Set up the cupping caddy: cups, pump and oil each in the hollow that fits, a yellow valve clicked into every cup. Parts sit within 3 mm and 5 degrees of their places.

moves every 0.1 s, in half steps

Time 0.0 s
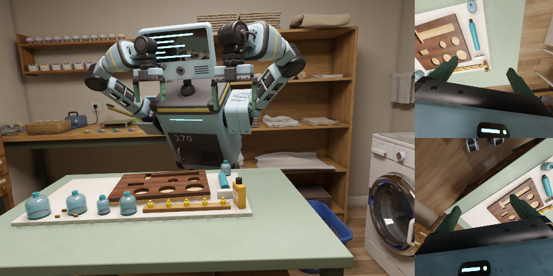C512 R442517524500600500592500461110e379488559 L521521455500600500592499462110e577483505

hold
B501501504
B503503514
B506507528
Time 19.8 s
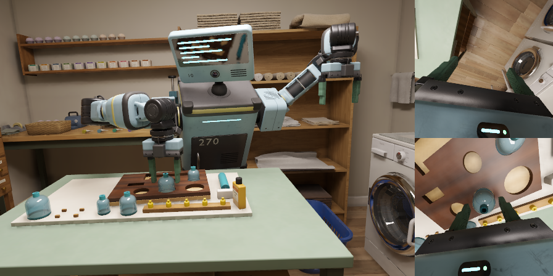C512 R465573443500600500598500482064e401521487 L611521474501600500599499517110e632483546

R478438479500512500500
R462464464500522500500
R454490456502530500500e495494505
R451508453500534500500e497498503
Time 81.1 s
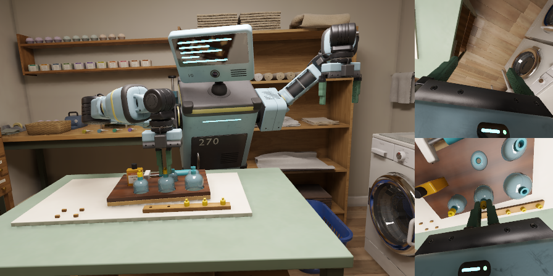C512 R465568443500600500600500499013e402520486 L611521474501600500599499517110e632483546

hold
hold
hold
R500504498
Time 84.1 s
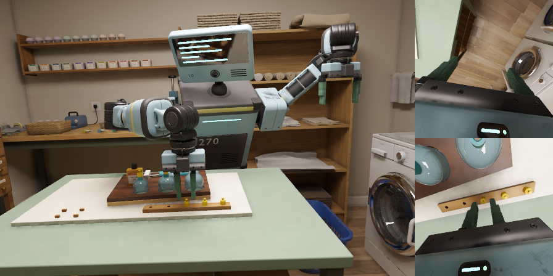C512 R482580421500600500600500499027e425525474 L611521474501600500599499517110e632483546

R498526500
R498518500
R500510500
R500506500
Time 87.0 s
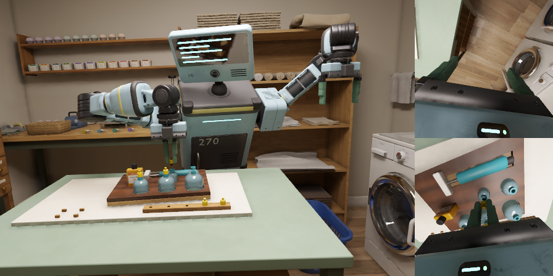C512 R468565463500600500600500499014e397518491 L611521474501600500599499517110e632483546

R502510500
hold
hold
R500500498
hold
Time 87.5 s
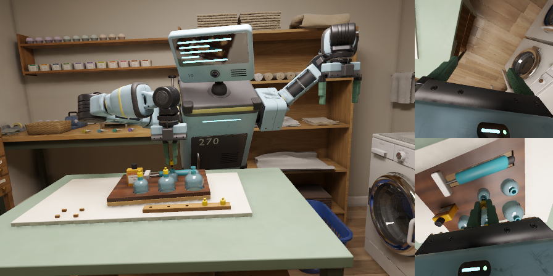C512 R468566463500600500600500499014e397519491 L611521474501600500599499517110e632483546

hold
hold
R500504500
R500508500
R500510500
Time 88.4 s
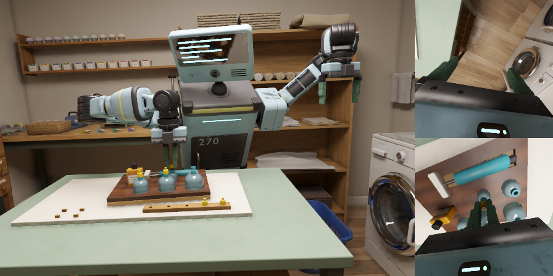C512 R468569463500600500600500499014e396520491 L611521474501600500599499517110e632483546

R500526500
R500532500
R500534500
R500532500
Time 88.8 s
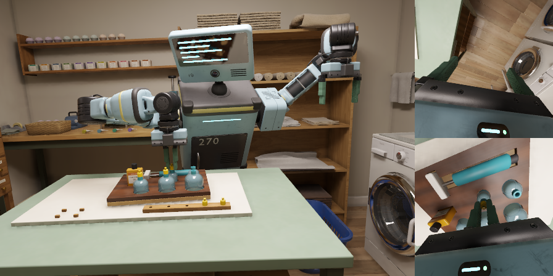C512 R468571463500600499600500499014e396521491 L611521475501600500599500517110e632483546

R500530500
R500518500
R500506500
R500498500
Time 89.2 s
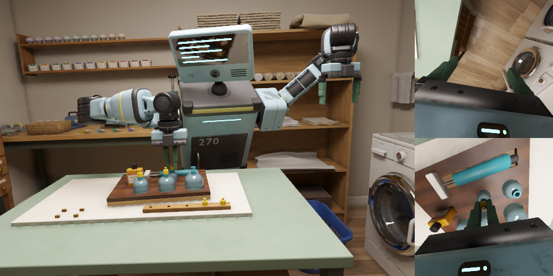C512 R468571463500600500600500499013e396521491 L611521474501600500599499517110e632483546

R500494500
R500492500
R500496500
hold
hold
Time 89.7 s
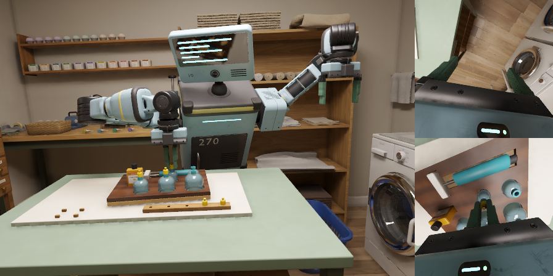C512 R468570462500600500600500499013e396521491 L611521474501600500599499517110e632483546

R500504500
R500508500500500500514e499494502
Re499494502
hold
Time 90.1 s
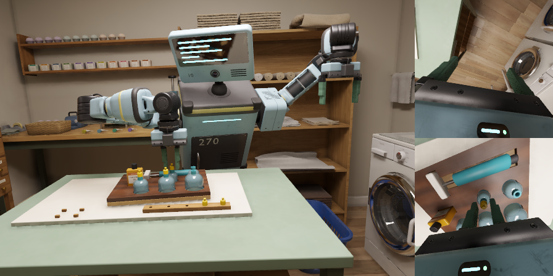C512 R468571463500600500600500499027e396520491 L611521474501600500599499517110e632483546

hold
R500496500
R500476500
R505454495
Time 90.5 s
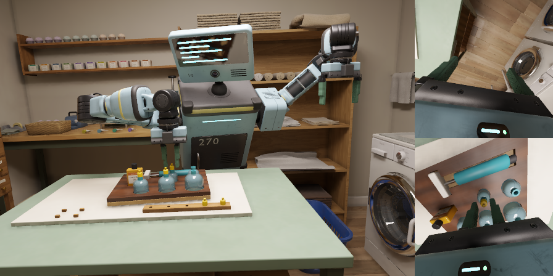C512 R468567462500600500600500499027e396519491 L611521474501600500599499517110e632483546

R516446475
R531454453
R545484433
R552514419e569498456
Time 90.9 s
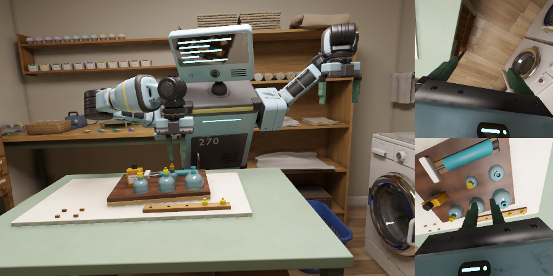C512 R475561451500600500600500499027e405516485 L611521474501600500599499517110e632483546

R555530416e572506457
R555532416e575508461
R553534416
R553532416
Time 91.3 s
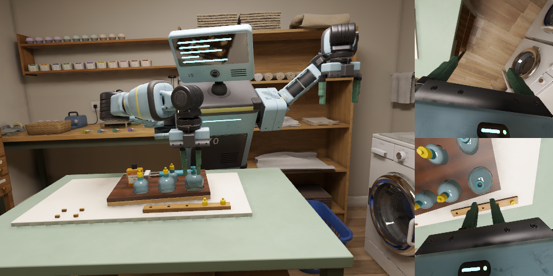C512 R487567432500600501600500499027e422517477 L611521474501600500599499517110e632483546

R545532427
R537532443
R522532464
R510532481
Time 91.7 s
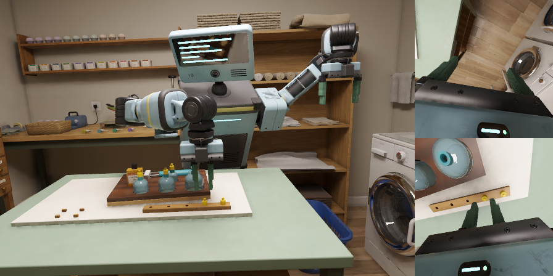C512 R494574422500600500600500499027e435522472 L611521474501600500599499517110e632483546

R504528493
R501524498
R500514500
R500508500
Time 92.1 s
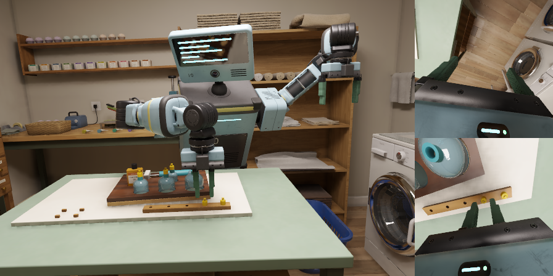C512 R494578421500600500600500499027e436524471 L611521474501600500599499517110e632483546

hold
R500502500
hold
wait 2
R498512500
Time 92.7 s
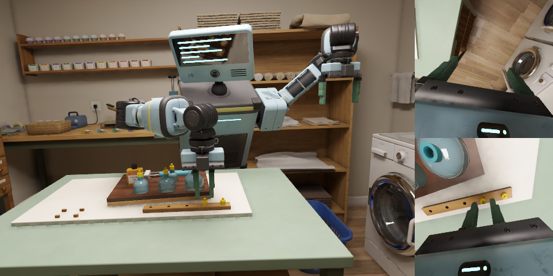C512 R494579421500600500600500499027e436524471 L611521474501600500599499517110e632483546

R498524500
R498526500
R500518500
R500510500
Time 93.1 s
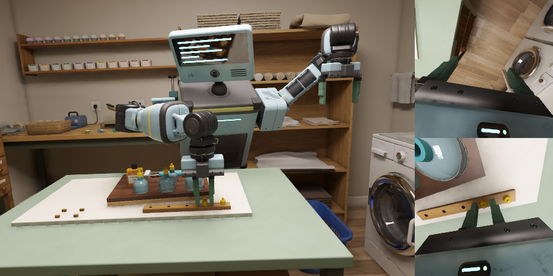C512 R494584421500600500600500499027e435527471 L611521474501600500599499517110e632483546

R500506500
hold
hold
R500500500500500500473
hold
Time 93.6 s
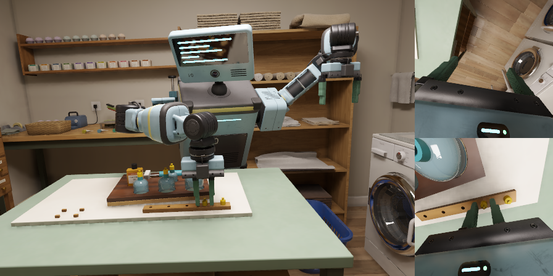C512 R494584421500600500600500499026e435527471 L611521474501600500599499517110e632483546

hold
hold
hold
hold
R500480500
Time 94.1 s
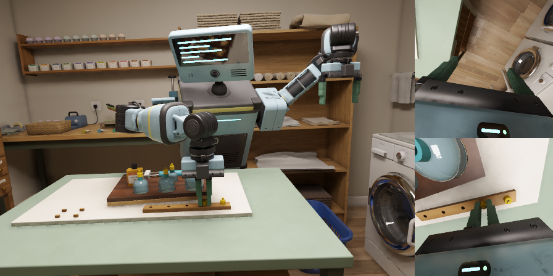C512 R494584421500600500600500499014e435527471 L611521474501600500599499517110e632483546

R500462502
R498452507
R496454516e489472507
R488456534e470472512
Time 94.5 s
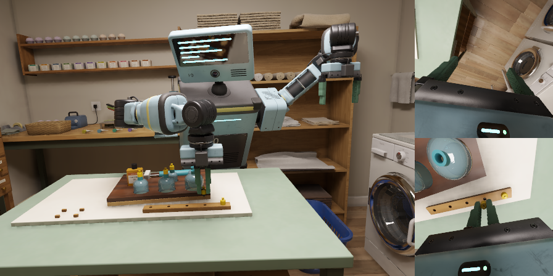C512 R493575423500600500600500499014e434522472 L611521474501600500599499517110e632483546

R483458554e456474515
R479456565e449476519
R479456565e455474520
R482460558
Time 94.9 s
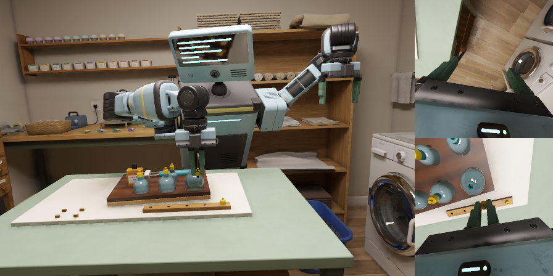C512 R489565436500600499600500499014e424517476 L611521474501600500599499517110e632483546

R484468550
R489476538
R492484527
R495500514
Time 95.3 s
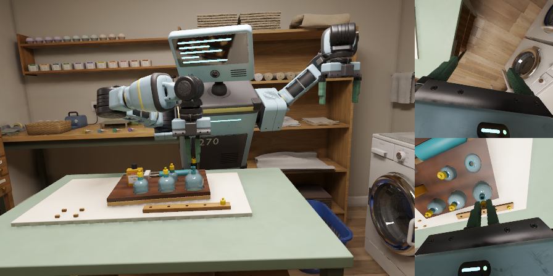C512 R487560445500600500600500499014e418514479 L611521474501600500599499517110e632483546

R499514502
R500516498
R500508500
R500504500
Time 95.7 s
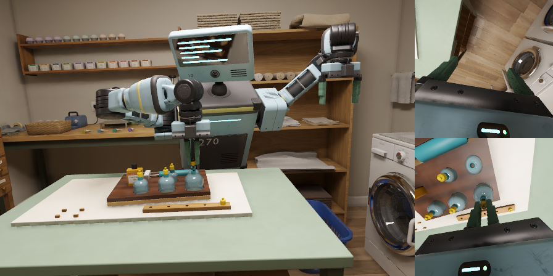C512 R486562445500600500600500499014e418515479 L611521474501600500599499517110e632483546

hold
hold
hold
hold
R500506498
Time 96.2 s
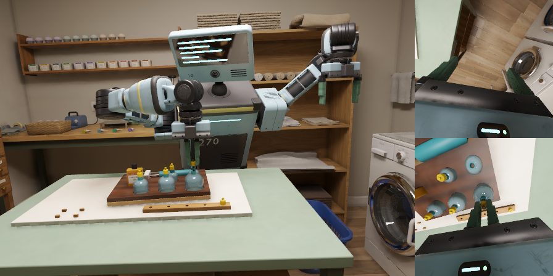C512 R486562445500600500600500499014e418515479 L611521474501600500599499517110e632483546

R498512499
R498512499
R500508500
R500510500
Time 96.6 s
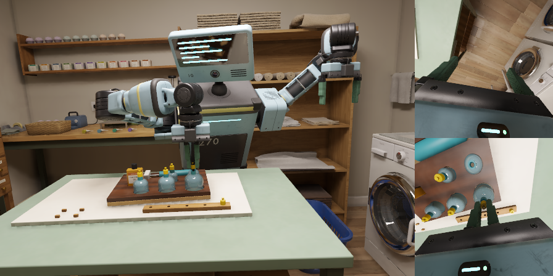C512 R486565445500600500600500499014e417516479 L611521474501600500599499517110e632483546

R500514500
R500520500
R500528500
R500534500
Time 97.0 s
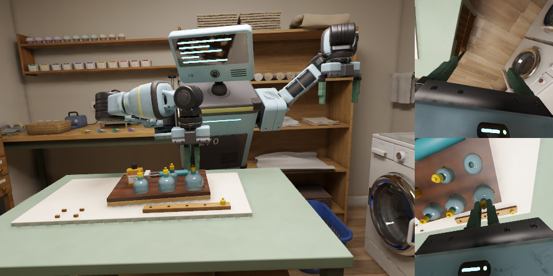C512 R486567445500600499600500499014e417517478 L611521474501600500599499517110e632483546

R500534500
R500534500
R500530500
R500520500
R500508500
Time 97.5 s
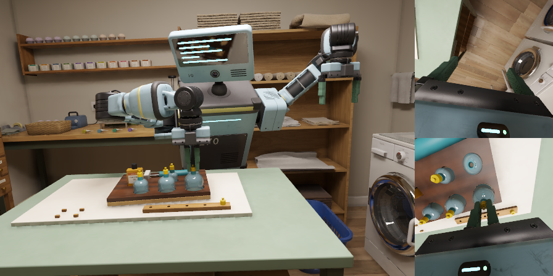C512 R486567445500600499600500499013e417518478 L611521475501600500599499517110e632483546

R500500500e500492502
R500494500
R500494500
hold
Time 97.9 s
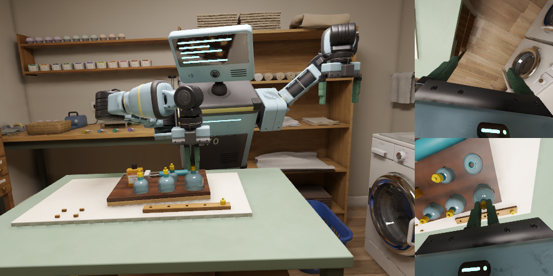C512 R486566445500600500600500499013e417517479 L611521474501600500599499517110e632483546

hold
R500504500
R500508500500500500514
hold
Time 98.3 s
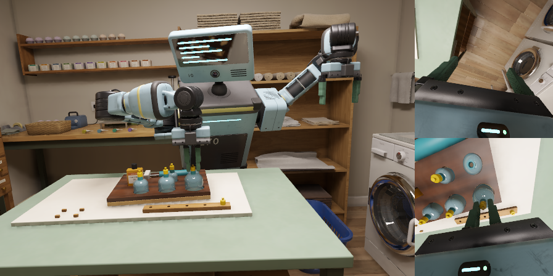C512 R486567445500600500600500499026e417517478 L611521474501600500599499517110e632483546

hold
hold
R500496500
R500478500
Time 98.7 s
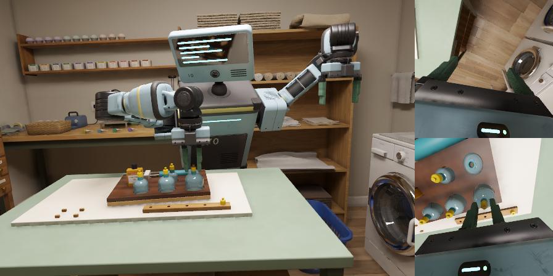C512 R486567445500600500600500499027e417517478 L611521474501600500599499517110e632483546

R503458497
R518456481
R532468465
R542504452
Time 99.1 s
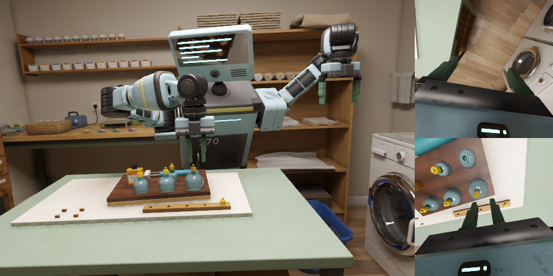C512 R491559439500600500600500499027e423514477 L611521474501600500599499517110e632483546

R548538445500500500503
R549556442
R548556445
R541548450
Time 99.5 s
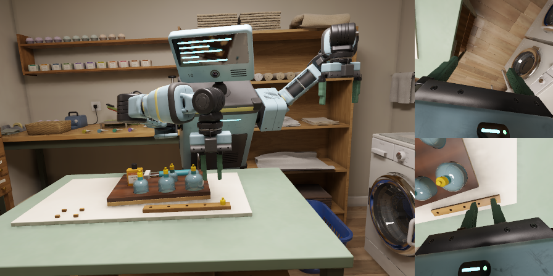C512 R501570427500600501600500499030e437519472 L611521474501600500599499517110e632483546

R535540460
R527532468
R519524479
R509520487
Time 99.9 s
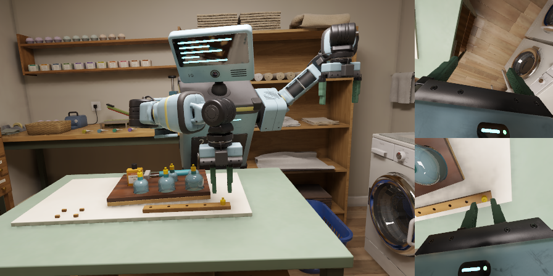C512 R506576421500600500600500499030e447523471 L611521474501600500599499517110e632483546

R503518495
R500514500
R498508500
R498504500
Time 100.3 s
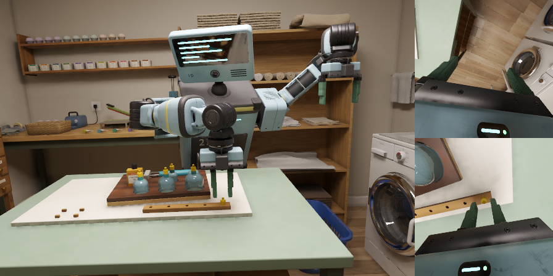C512 R506579421500600500600500499030e447525470 L611521474501600500599499517110e632483546

R500502500
hold
hold
hold
R500512502
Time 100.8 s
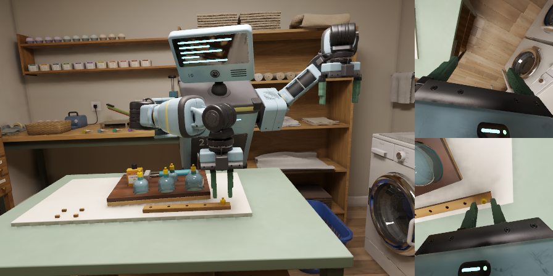C512 R506579421500600500600500499030e447525470 L611521474501600500599499517110e632483546

R502522501
R500524500e498504500
R500518500
R500510500
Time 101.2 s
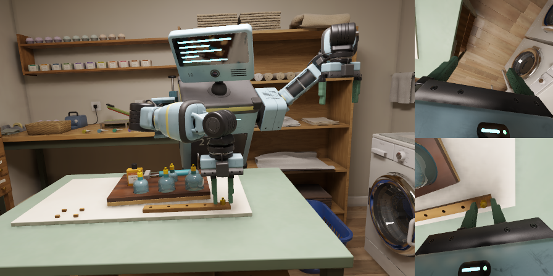C512 R506584421500600500600500499030e447526470 L611521474501600500599499517110e632483546

R500506500
R500502500
R500502500500500500470
R500500500
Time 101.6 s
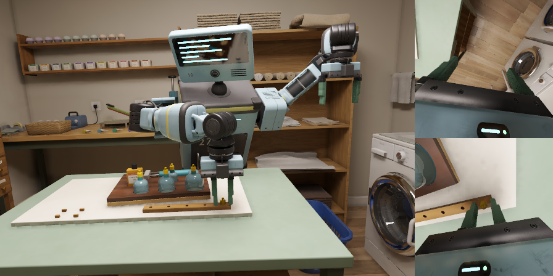C512 R506584421500600500600500499022e447527470 L611521474501600500599499517110e632483546

hold
hold
hold
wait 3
R500482500
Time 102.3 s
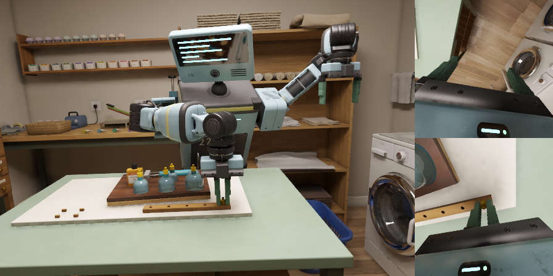C512 R506584421500600500600500499014e447527470 L611521474501600500599499517110e632483546

R500460502
R500446502
R499442502
R495432512
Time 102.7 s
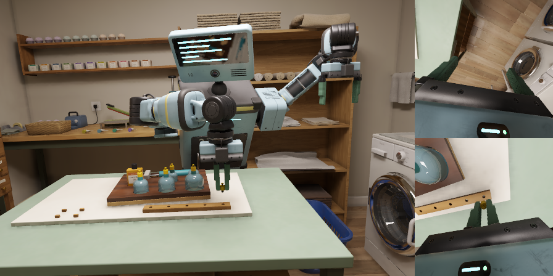C512 R506572422500600500600500499014e447522471 L611521474501600500599499517110e632483546

R486426526
R472444552
R461470574
R454490586e416482519
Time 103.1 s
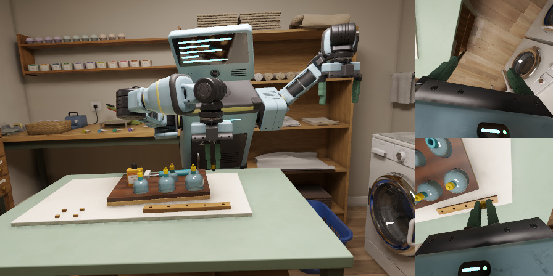C512 R500562434500600499600500499014e437515473 L611521474501600500599500517110e632483546

R453500590
R453504592
R456502587
R460504578
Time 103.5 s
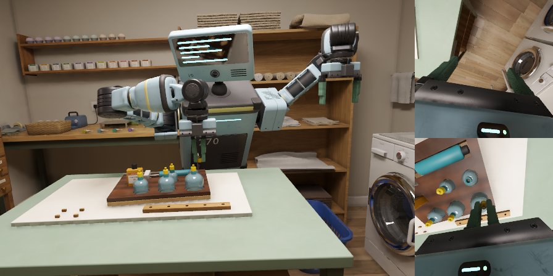C512 R490562454500600499600500499014e419514478 L611521474501600500599500517110e632483546

R467504566
R475502550
R482504535
R490510519e489498507
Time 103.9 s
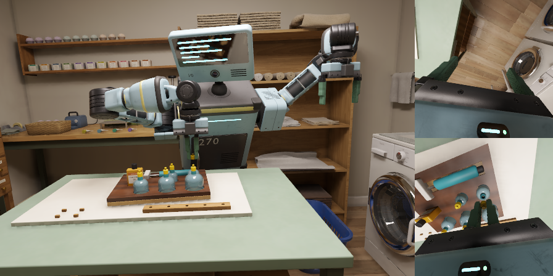C512 R485563464500600500600500499014e411515482 L611521474501600500599500517110e632483546

R497516505
R500514500
R500510500
hold
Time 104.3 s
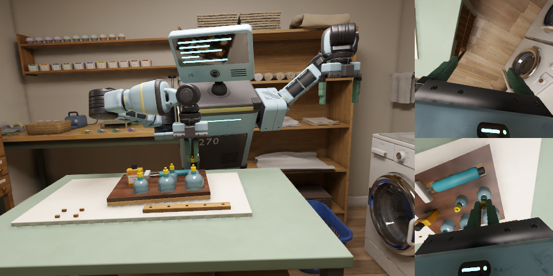C512 R485565464500600500600500499014e410515482 L611521474501600500599499517110e632483546

hold
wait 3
R502504500
R502508500
R502510500
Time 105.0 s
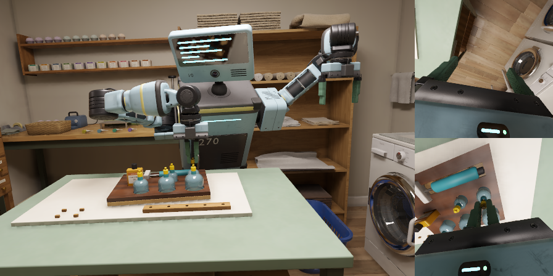C512 R485566464500600500600500499014e411516482 L611521474501600500599499517110e632483546

R500510502
R500510502
R500512500
R500518498
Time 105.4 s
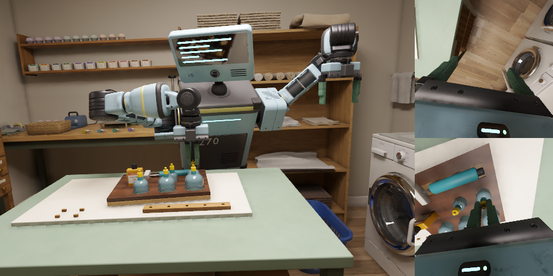C512 R485568464500600500600500499014e411517482 L611521474501600500599499517110e632483546

R500524498
R500530498
R500532498
hold
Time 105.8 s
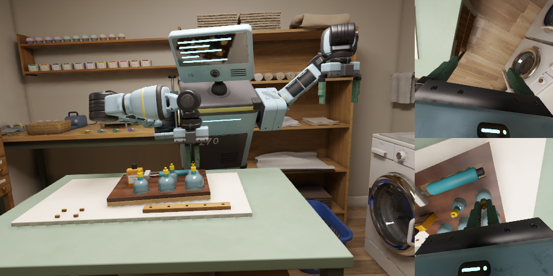C512 R485570464500600499600499499014e410518482 L611521475501600500599499517110e632483546

hold
R500516498
R500504498
R500498498
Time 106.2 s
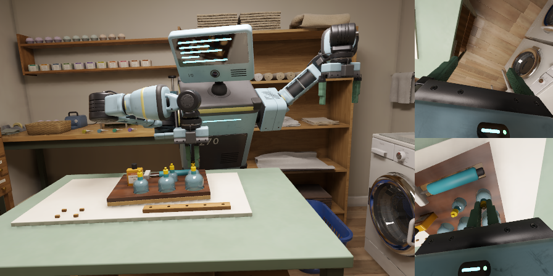C512 R485570464500600500600500499013e411518482 L611521474501600500599499517110e632483546

R500492500
hold
hold
hold
hold
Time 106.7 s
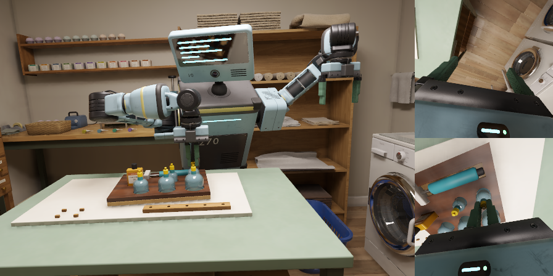C512 R485569464500600500600500499013e411517482 L611521474501600500599499517110e632483546

R500504500
R500506500500500500514
R500506500
hold
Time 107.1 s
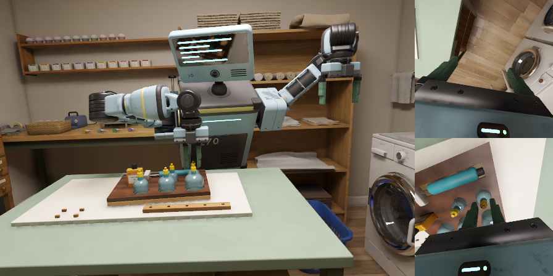C512 R485570464500600500600500499027e411518482 L611521474501600500599499517110e632483546

hold
R498496500
R498480500e499486504
R497460503500500500518e496474509
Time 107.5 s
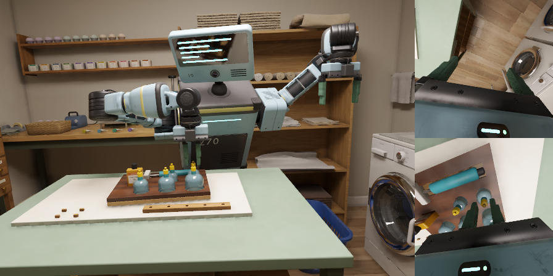C512 R485567464500600500600500499027e410517482 L611521474501600500599499517110e632483546

R481448513
R462444522500500500532
R452442529
R448444532500500500507
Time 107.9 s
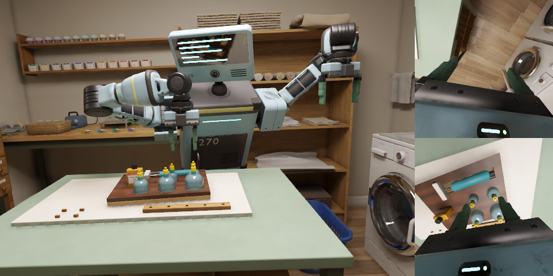C512 R477554469501600500600499499066e404512487 L611521474501600500599499517110e632483546

R448444532
R452448531
R459456525e472488530
R468466519500500502500e479488524
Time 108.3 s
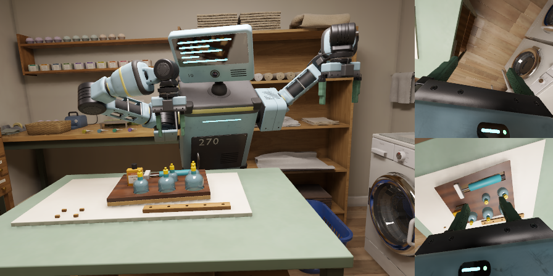C512 R467544475501600499600499499066e396510495 L611521474501600500599499517110e632483546

R482482511e491492513
hold
R500500500
hold
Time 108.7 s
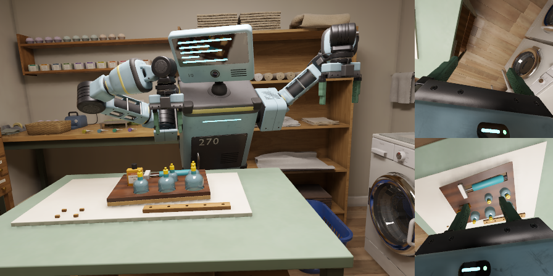C512 R466542476500600500600500499066e395509496 L611521474501600500599499517110e632483546

hold
hold
hold
hold
